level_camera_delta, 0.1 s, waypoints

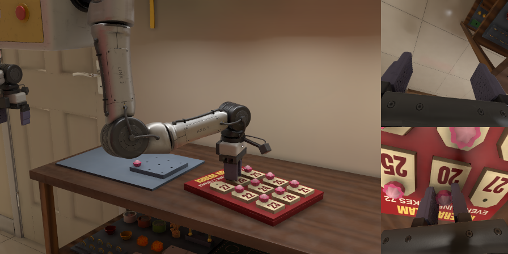R 119 455 1185, 0 100 1, -40 1 -91, 23. L -659 381 1558, 0 100 0, 94 0 -33, 94. Camera 499, 0 26 97, 100 1 0

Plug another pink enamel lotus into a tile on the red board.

R500499500500498500508 L500500500500500500500
